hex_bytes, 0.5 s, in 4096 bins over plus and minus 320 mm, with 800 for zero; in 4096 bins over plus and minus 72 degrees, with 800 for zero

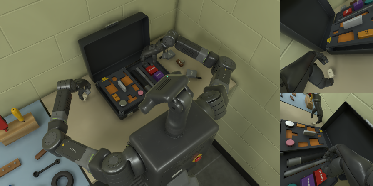R 52 1117 980, 0 100 0, -99 0 15, 20, tips 15 29 124, 23 65 125, 6 64 125, -10 40 66, -21 39 59. L -311 1206 831, 0 100 -1, -30 -1 -95, 54, tips 15 -12 124, 24 -81 126, 6 -81 125, -10 -40 66, -21 -39 59. Base. Camera 1268, 0 82 57, 100 0 0

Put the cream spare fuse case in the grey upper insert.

800800800800800800CA58008008008008008008008008008008008008008008007C780788E7FC8017D16FE800800800800800800800800800800800800800800800800800800
